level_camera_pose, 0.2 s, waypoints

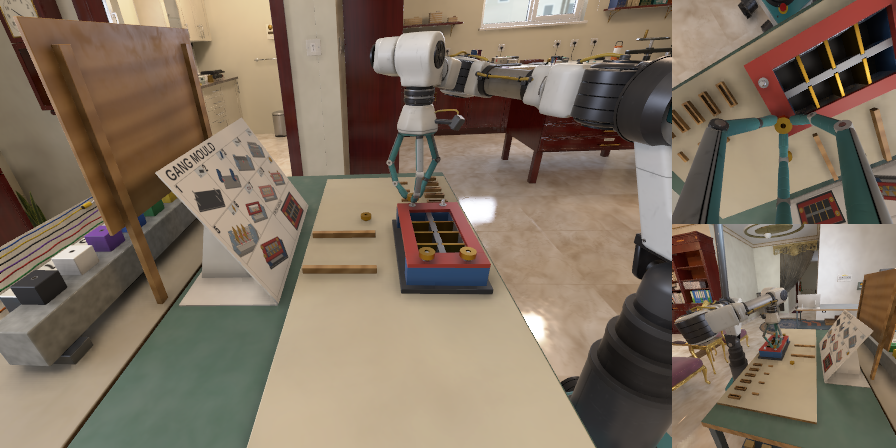R 158 318 712, -1 100 0, -88 -1 -47, 20, tips 0 -18 198, 14 8 198, -14 7 199. Base. Camera 417, -3 47 88, 100 6 0
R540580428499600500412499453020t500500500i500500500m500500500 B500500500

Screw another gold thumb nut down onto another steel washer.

R540580428499600500412499453005t500520493i479484490m523484489
